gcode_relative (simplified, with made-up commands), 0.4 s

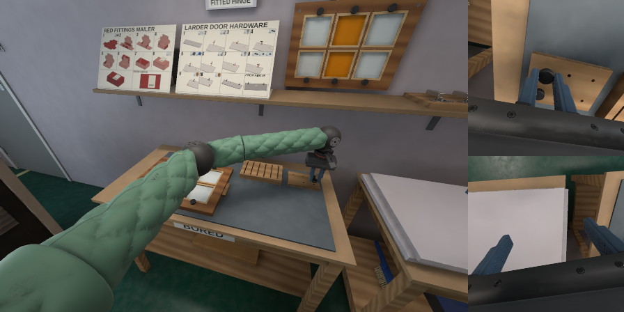R 485 -560 286, 0 0 -100, 0 100 0, 110. L 785 -295 57, 0 0 -100, 17 99 0, 23. Base. Head 6 32. Camera 149 2 563, 84 9 -54, 10 -99 -1

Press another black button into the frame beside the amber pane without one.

T1 G91 G1 X0.0 Y0.6 Z0.3
T2 G91 G1 X-17.6 Y79.1 Z15.0 A-1.9 B0.4 C0.0 S0.0
